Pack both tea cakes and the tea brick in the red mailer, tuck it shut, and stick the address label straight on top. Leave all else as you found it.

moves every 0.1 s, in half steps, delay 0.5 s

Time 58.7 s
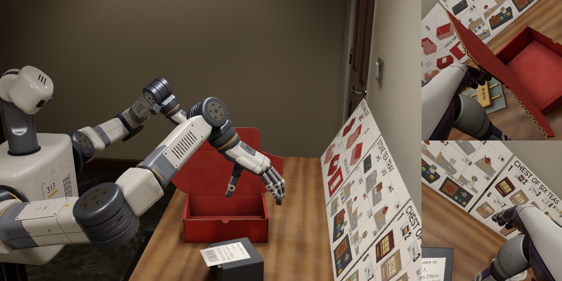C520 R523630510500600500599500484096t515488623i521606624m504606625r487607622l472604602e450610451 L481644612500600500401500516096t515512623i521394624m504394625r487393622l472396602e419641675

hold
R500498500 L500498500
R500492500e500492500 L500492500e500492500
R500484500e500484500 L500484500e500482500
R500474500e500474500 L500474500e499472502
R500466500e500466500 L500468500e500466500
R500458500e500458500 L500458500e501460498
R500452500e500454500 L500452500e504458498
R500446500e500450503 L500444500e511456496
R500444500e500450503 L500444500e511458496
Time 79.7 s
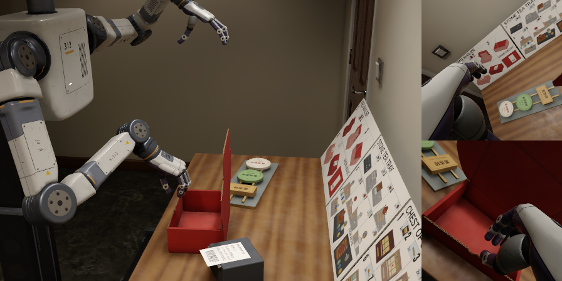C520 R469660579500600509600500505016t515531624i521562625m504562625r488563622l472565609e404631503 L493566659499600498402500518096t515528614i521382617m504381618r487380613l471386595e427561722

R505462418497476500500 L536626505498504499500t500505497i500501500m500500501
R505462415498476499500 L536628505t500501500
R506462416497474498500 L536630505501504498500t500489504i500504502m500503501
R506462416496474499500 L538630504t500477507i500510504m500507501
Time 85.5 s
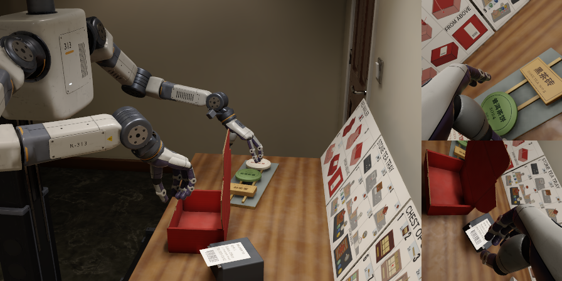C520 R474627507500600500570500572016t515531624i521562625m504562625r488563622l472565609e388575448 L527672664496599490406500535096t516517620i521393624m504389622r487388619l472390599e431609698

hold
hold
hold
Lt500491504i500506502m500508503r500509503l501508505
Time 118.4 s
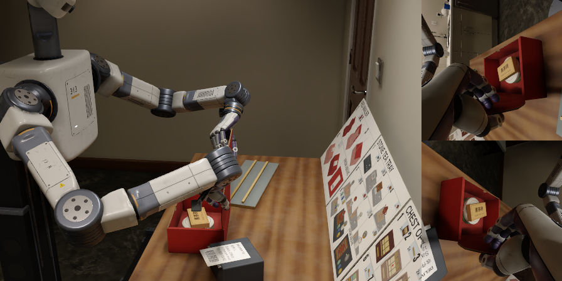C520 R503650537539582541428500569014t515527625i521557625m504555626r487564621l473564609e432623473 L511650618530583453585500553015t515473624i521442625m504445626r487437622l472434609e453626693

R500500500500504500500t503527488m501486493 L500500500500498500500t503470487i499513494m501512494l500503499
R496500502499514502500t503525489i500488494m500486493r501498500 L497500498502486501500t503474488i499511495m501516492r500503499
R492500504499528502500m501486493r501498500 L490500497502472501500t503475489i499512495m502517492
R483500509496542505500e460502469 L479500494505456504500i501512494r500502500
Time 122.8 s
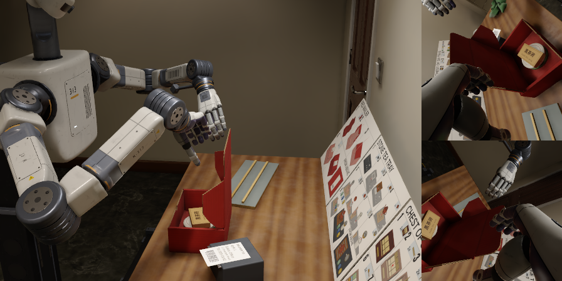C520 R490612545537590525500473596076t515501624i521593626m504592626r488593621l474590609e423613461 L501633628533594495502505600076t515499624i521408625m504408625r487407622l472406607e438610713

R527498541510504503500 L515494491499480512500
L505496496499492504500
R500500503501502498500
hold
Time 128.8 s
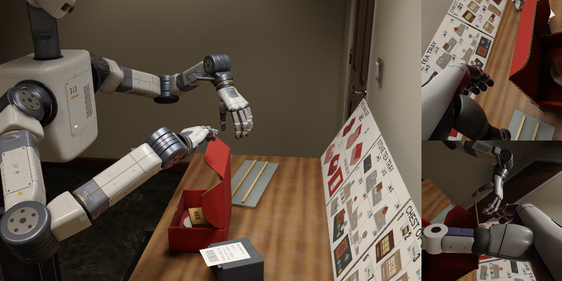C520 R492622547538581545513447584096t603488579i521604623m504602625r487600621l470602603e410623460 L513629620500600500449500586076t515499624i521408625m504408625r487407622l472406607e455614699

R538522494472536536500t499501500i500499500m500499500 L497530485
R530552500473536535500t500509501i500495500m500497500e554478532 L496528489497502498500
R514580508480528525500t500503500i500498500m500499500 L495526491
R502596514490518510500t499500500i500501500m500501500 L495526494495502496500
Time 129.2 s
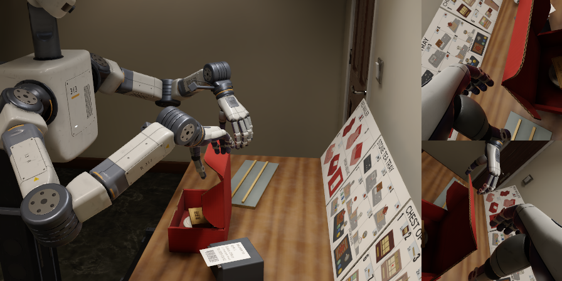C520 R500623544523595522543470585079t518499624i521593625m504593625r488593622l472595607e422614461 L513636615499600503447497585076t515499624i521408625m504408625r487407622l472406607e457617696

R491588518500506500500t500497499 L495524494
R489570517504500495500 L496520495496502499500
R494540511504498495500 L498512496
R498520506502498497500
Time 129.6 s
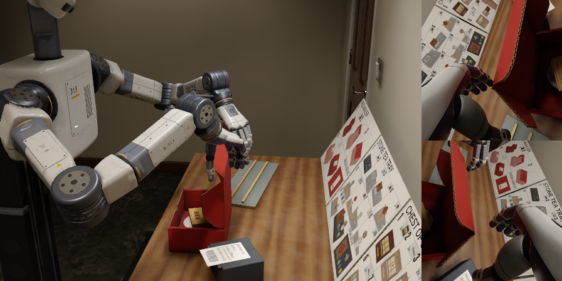C520 R506630542501600501566498575072t515503625i521590625m504591625r488593622l472594607e435608467 L512642612499600502447498585076t515499624i521408625m504408625r487407622l472406607e456620694

hold
hold
hold
R495500509501502498500 L493500490498500499500
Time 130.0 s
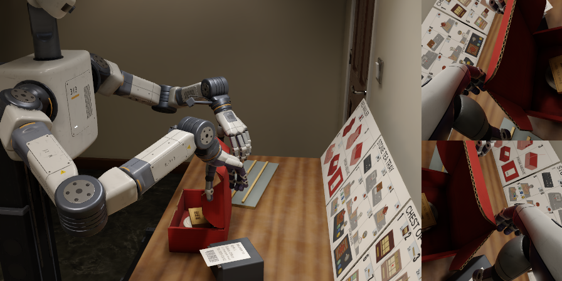C520 R505645545500600500570500572076t515501624i521592625m504592625r488593622l472594607e434614469 L512646610500600500448501585076t515499624i521408625m504408625r487407622l472406607e454622695

R491500521504506498500 L487502480497496498500
R487502536505518496500 L480502467495482496500
R487502543504530495500 L478502460494470495500
R489502547504528495500 L480502457495472496500
R490502543504514495500 L482504461495484496500
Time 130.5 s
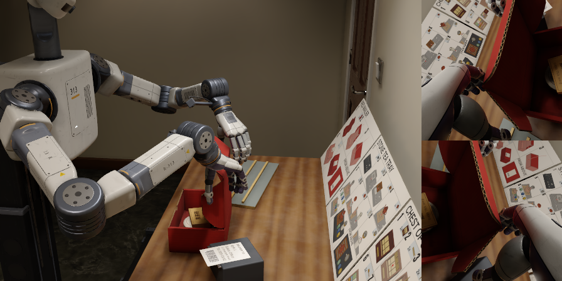C520 R505647546501600501569499572076t515501624i521592625m504592625r488593622l472594607e433616469 L512646610500600499448501585076t515499624i521408625m504408625r487407622l472406607e454623695

R476510532510500490500t501502501 L471510475488500493500t502499500
R455518526514490485500 L451520485484510488500
R440530522515484481500t504503501 L438530492483516487500t505497501
R441536518512484481500 L438536498484516485500t505497501
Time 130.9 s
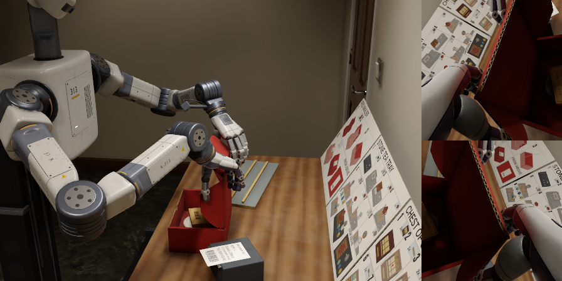C520 R503647551503600503577495564077t515500624i521592625m504593625r488593622l472594607e433618471 L509647605503600496439504579076t514499624i521408625m504408625r487407622l472406607e454626693

R446544514513482483500t504504501i503497501 L447544500483516487500t504496501i503503501
R454548510514482485500t504504501i503496501 L454548500483518489500i503504501
R457552507514482485500i503495501 L458552503483518489500i503505501
R461550505514482488500t501503500i502497500m500499500r500496500l500497501 L461550505483518489500t501496501i503505501
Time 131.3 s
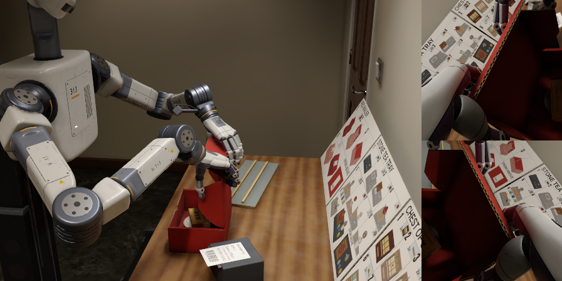C520 R498648557512598513578482560079t513499624i518594625m504593625r488593622l472594607e425623468 L502648601510598485437518576079t513501624i518406625m504408625r487407622l472406607e445629698

R469544501513484490500t499507500i500497500m500498500r500495500l500495502 L470544507486516492500
R480536500509486492500t499511500i499496500m500497500 L481536505489514494500i502504501
R490522500t500508501i499496501 L492522501t500496500
Rt501506500i500495501m500497500r500497500l500497500 L497510500i500503501
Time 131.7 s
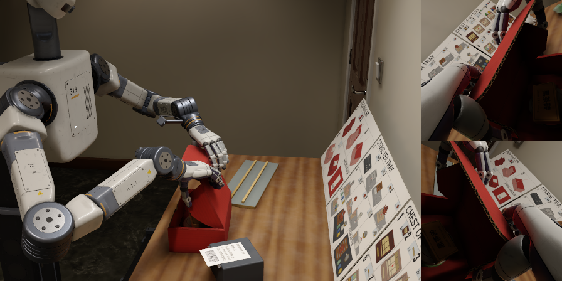C520 R488655559523594526567465565078t516500625i520595625m504593625r488593622l472594607e412627463 L492655600516594470449534579078t516500624i520406625m504408625r487407622l472406607e432628707

Rt501503500r500496500l500497500 Lt499497500i499502500m500501500r500506500l500505502
Rt501501500 Lt500494501i498503500m500502500
Ri500497500
R503500500495496504500t501500500 L503498500506504502500t501495500m500502500r500502500l500502501
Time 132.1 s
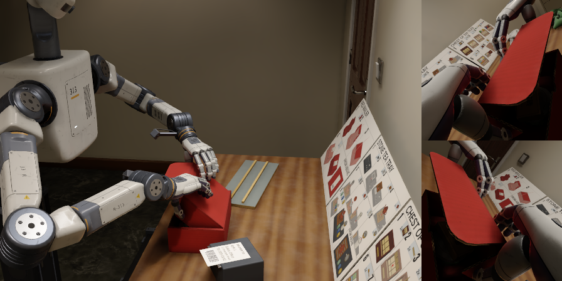C520 R483662560526590536559456568073t515504624i521593625m504591625r488589622l472590609e407627461 L487662601518590460458544579076t516499625i522408626m504408625r487407622l472406607e428625710

R504494498484492511500t501500500i500498500m500501500 L506494502518508506500t500497500
R509486492477488517500 L509490502527512511500t500498500
R509476485473484519500e560448498 L509488502531514512500t500499500r500501500l500502500
R512456479476486514500e549444495 L506490502525514510500t500500499
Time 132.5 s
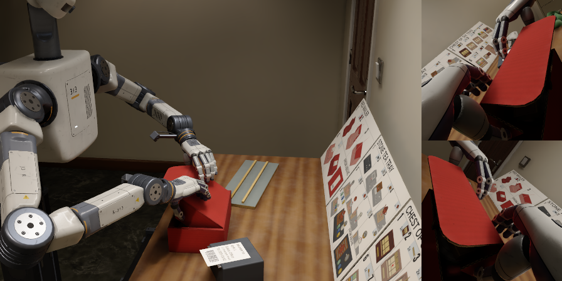C520 R482663560526589536557455569070t515505625i521592625m504588625r488585622l472587609e406627460 L487663601518589459459545579074t515497625i521408626m504409625r487413622l472410609e428624711

R513430477485492509500t500497500i501501500m500504500r500508500l500507499e531446489 Li500502500
R505422494494508505500l500505499 Lt500501500i500501500m500498500r500493500l500492498
R492436524496528505500i500502500 L496502502t500503500i501500500m500497500l501495499
R478460551495546506500l500502500 Li501500500
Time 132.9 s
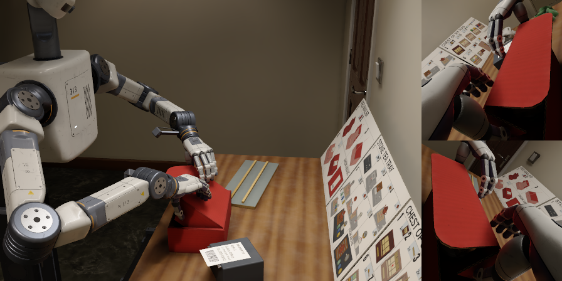C520 R483662559518594528556467576072t515503624i521592625m504589625r488584622l472587609e415620460 L487662602512594469462533586072t515496625i521408626m504410625r487414622l472412610e435623708

R473482565494556505500 Ll500498499
R468496571494560505500
R464500573495562506500 Li501502500
R468510564495554506500l500502499 Li501503500
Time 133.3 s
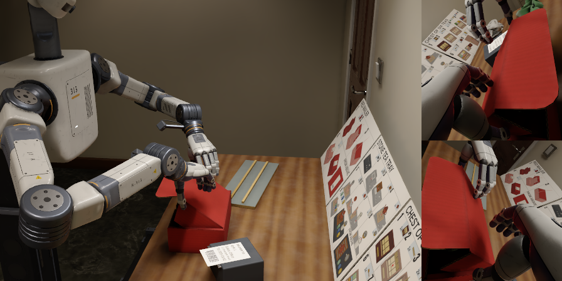C520 R484651555511597519555478580074t515502625i521592625m504592625r488590622l472592608e419613459 L488661602507597477466524591072t515496624i520408625m504410625r487413622l472411609e437623707

R475530549496542505500 Ll499497499
R484538531496526502500 L510494503504504501500i501503501
R492528514 L531482509507510501500i501504501
R498514503 L566480500514524501500
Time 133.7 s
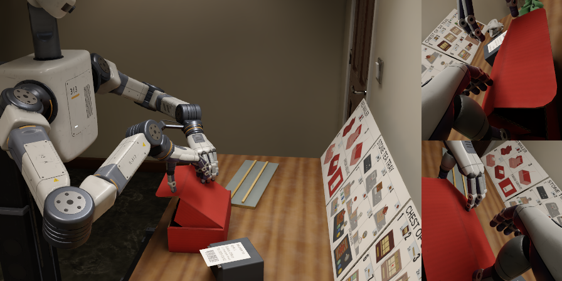C520 R479646568513599511583484553076t515501625i521593625m504593625r488592622l472592608e433624474 L488661602507597477465524591077t515499624i521406625m504408625r487407622l473408608e437623707

L598494475522538502500i499500500
R501504498 L617510446526548502500i499498500
Rt500501500 L621522429528550504500
L594540418522542502500
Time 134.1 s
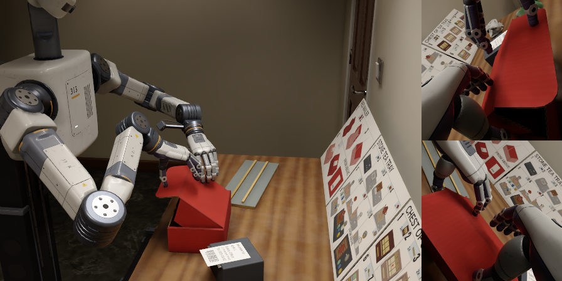C520 R474651576512599505594487531076t515501625i521593625m504593625r488592622l473591609e438632487 L489660603507597479467522592076t515499624i522408625m504408625r487407622l473406608e439622706

Rt499501500 L548566411513524500500
L508584418507510498500
L485582431
R502506501 L478562453
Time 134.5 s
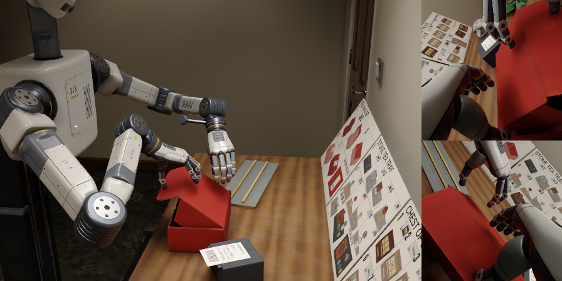C520 R474652576512599505594487531077t516501624i521593625m504593625r488592622l473591609e437632487 L508660598501600491492509599076t515499624i521408626m504408625r487407622l472406607e461625685

R507514501 L476536476
R513526500502496497500 L482514494
R522534502506488489500
R526536502507478485500t500502500e469496461
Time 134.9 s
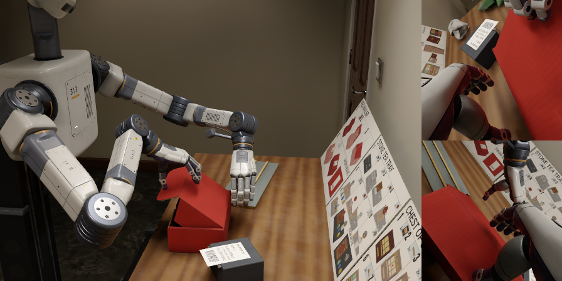C520 R474652576512599505594487531076t515501624i521593625m504593625r488592622l473591609e437632487 L516671583499600500508500600076t515499624i521408626m504408625r487407622l472406607e469627668

R528532504506468489500e479482461
R525530504502466494500t500504500e490478467
R519530505500470500500
R511530506499480502500t498505500
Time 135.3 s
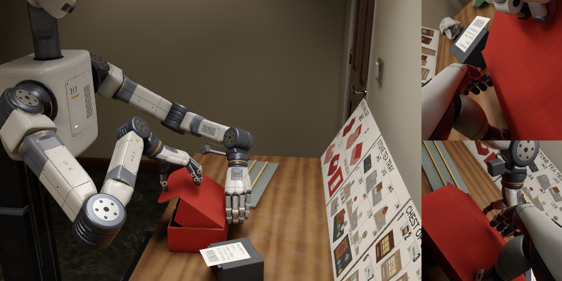C520 R475654576512599505594487531077t515500624i521593625m504593625r488592622l473591609e436633486 L512679576500600500508500600076t515499624i521408626m504408625r487407622l472406607e467632664

R502532504498492503500t498506500 Li501500499
R492536504497504508500t497507500i501498500
R486536502493514512500t496507501
R488532503486520522500i501496501
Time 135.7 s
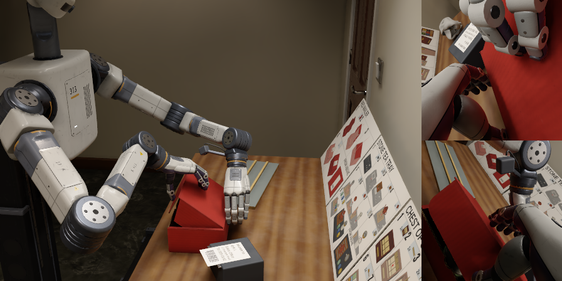C520 R480660577517598511586480548079t516498624i521593625m504593625r488592622l473591609e432630479 L512679577501600500507500600076t515499624i521408626m504408625r487407622l472406607e467632665

R492530507477524533500t496506501
R498524506474520540500i500495501m500498500 Li501498500
R502520504475512539500t498503500m500498501
R502512501484502528500t499500500m500498501
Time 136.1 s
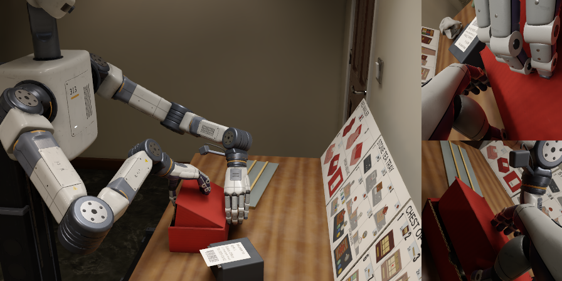C520 R480665578515598512582481554079t517500624i520595625m504593625r488592622l473591609e432631479 L512679577501600500507500600075t515499624i520409625m504408625r487407622l472406607e467632665

R499506502492500514500t501497500 Li501499501
Rt502496500i499500500m500499501
Ri499501500
hold
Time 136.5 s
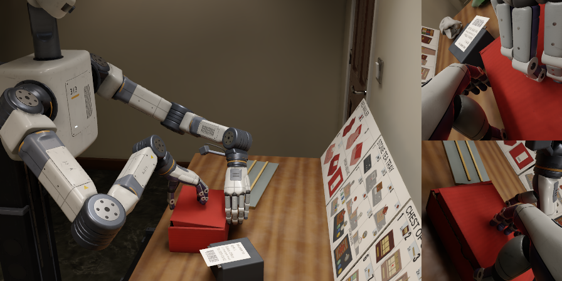C520 R478671579497600499591503542074t514504625i522593625m504594625r488592622l473591608e438633488 L512679577500600500507500600076t515499624i521408625m504408625r487407622l472406607e467632665

R497506498t500504500i500495500m500493501r500494500l500494501 L501498498i501501500
R497494498t500510499i500490499m500488500r500488500l500487501 L507484498
R497474498500500503500i500489500r500488500e510484497 L514462498500498500500
R498440499505500491500t500510500i500488500m500488500r500488500e510476490 L514424498502492501500
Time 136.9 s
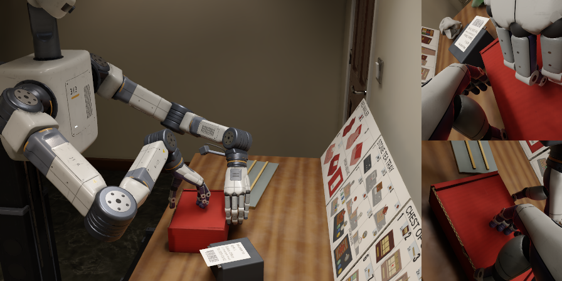C520 R478671579486599492590516540073t514503625i521591626m504593625r488592622l473591608e442632492 L512679577500600500507500600076t515499624i521407626m504408625r487407622l472406607e467632665

R499420494510502477500t500511500i500490500m500489500r500493500l499495499e505476481 L508396506502482501500i499500499
R499434484513504467500t500510500i500495500m500495500r500495500l499497500e484490465 L495388529503470502500
R504458475516506459500t500503500i500496500m500495500r500496500l500497500e464502452 L482400559505462504500i499500500
R508484466517506455500t500503500i500498500 L472430592506458505500
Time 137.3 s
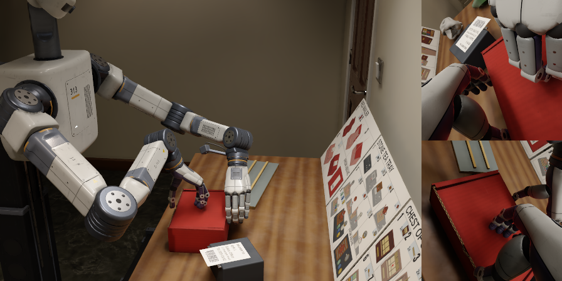C520 R477670579485599492590517540057t515510624i521582625m504583625r488582622l473579610e443631492 L513676576500600500507500600076t515499624i522407626m504408625r487407622l472406607e468631664

R511500463517506455500t501505499i500496499m500497499 L465458614508456503500
R512510461517506455500t500502500i500499500m500499500 L463478623506456505500e439470615
R512514461519504456500i500501500 L463482626506456505500
R512518459517504455500 L462482627506456505500
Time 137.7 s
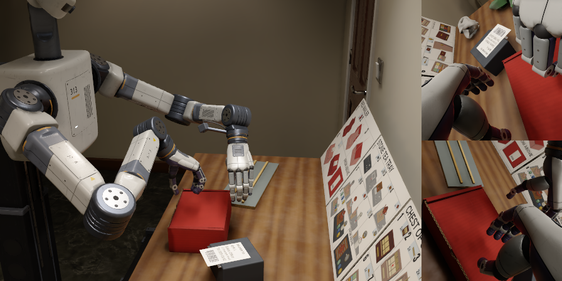C520 R478658577501600499592500539038t515520624i521573625m504574625r488574622l472575609e442628488 L513658580499600502493498600076t515499624i521408625m504408625r487407622l472406607e470625668

R513518457517506455500 L460482623506458505500
R513520457517506455500 L462480625506458505500
R513520460517506455500 L464480622506458505500
R511520466514504463500e433518489 L471484604505464504500
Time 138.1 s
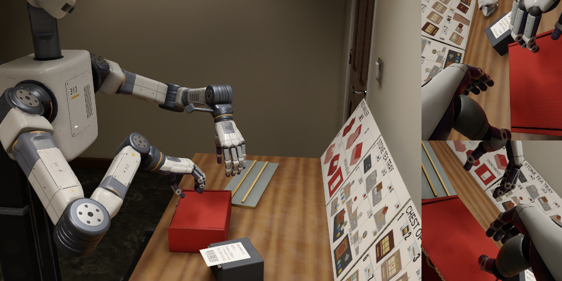C520 R482658569535593511587463533033t515523624i521571625m504571625r488572622l473574609e425632474 L506649605495600505460494591076t515499624i521408626m504408625r487407622l472406607e459617694

R508518473512502471500 L476488580505472504500
R507510485508502483500 L489494544
L495498516502494501500
hold
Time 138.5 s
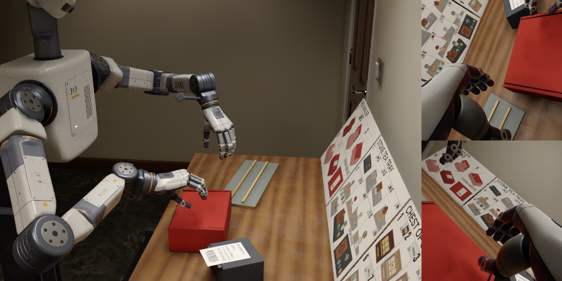C520 R485660562558579518575439525034t515522624i521572625m504571625r488572622l473574609e412636469 L499646627492599507438490578076t515499624i521408626m504408625r487407622l472406607e446610708

hold
hold
B500496500
B500486500
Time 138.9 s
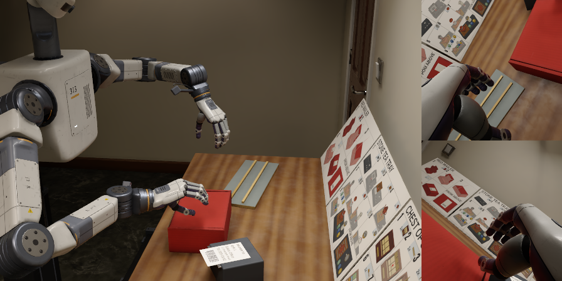C520 R487662558571567522564426519034t515522624i521572625m504571625r488572622l473574609e401639468 L495644640489599507427487567076t515499624i521408626m504408625r487407622l472406607e433598719

L501500498 B500472500
B500458501
B500447501
B500441501
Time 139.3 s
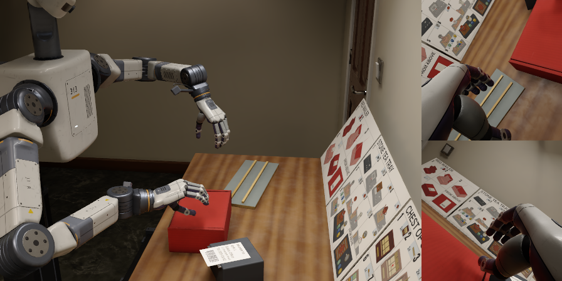C520 R487662558571567522564426519034t515522624i521572625m504571625r488572622l473574609e401639467 L495644640489599507426487566076t515499624i521408626m504408625r487407622l472406607e432598718

B500439500
B500443500
B500451500
B500462501
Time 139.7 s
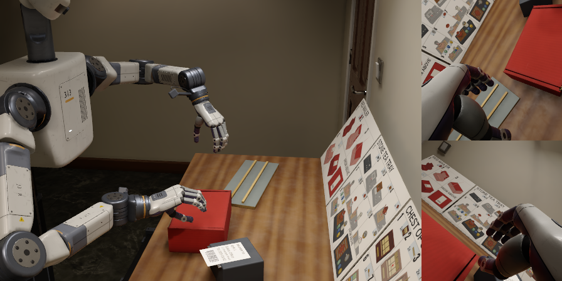C520 R485662546571567522564426519034t515522624i521572625m504571625r488572622l473574609e399639458 L493644628489599507426487566076t515499624i521408626m504408625r487407622l472406607e431598708

B500477501
B500491500
hold
hold
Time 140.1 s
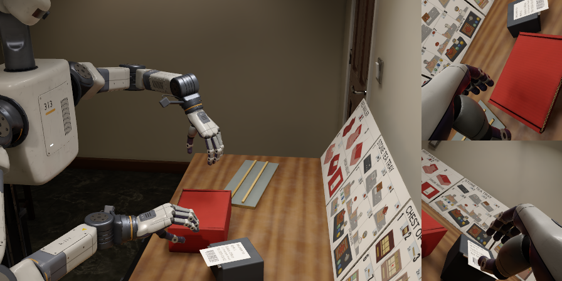C520 R481662520571567522564426519034t515522624i521572625m504571625r488572622l473574609e395639433 L488644603489599508426487566076t515499624i521408626m504408625r487407622l472406607e427598684

hold
hold
hold
hold
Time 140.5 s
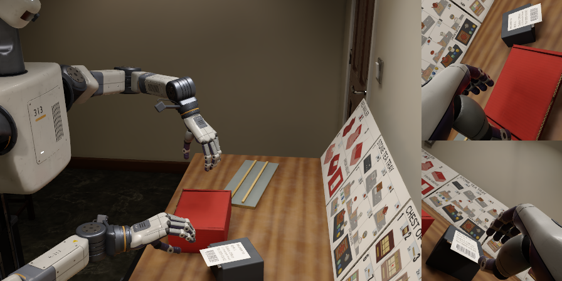C520 R480662511571567522564425519034t515522624i521572625m504571625r488572622l473574609e394639422 L487643594489599508426486566076t515499624i521408626m504408625r487407622l472406607e425598672

hold
hold
hold
hold
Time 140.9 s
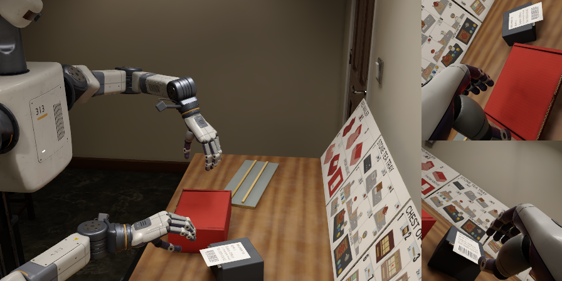C520 R480662512571567522564426519034t515522624i521572625m504571625r488572622l473574609e394639422 L487644595489599508426487566076t515499624i521408626m504408625r487407622l472406607e425598673

R504514501503500490500
R509530502507500478500
R515550504510500465500e487536533
R519560505513500457500e503540542
